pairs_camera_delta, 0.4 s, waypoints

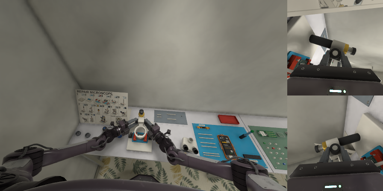R 20 198 762, -54 -47 69, -1 83 56, 35. L -60 192 767, 80 -31 51, 4 -83 -56, 35. Base. Head 5 48. Camera 837, 0 -67 -74

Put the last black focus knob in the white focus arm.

R: position x=-3 y=+0 z=+0 rotation rx=-0.2 ry=-1.9 rz=-1.1 grip=-34 | L: position x=+2 y=-2 z=+0 rotation rx=-0.8 ry=+1.5 rz=+0.6 grip=-34 | base forward=+1 left=+0 turn_left=+0.0
